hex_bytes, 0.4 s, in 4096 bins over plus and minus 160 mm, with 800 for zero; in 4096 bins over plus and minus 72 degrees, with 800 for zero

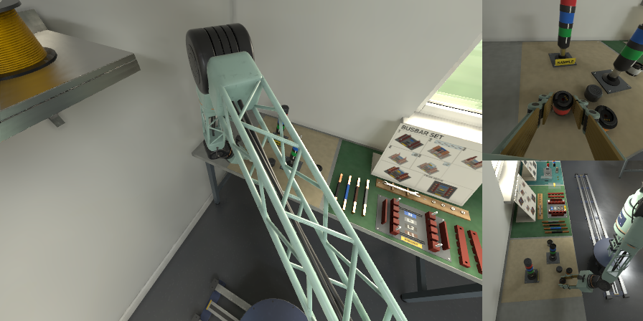R 73 835 739, 57 68 46, 63 0 -78, 48. Camera 873, 0 77 64, 100 0 0

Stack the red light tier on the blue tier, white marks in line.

AA693C6C18E07FF72CC89
